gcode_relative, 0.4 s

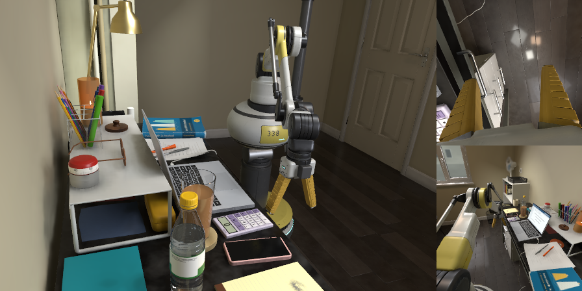R 722 -253 54, 0 0 -100, 0 100 0, 111. Camera 1458 -774 590, -87 33 -37, 33 94 5

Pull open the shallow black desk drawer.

G91 G1 X-0.3 Y-10.4 Z-17.8
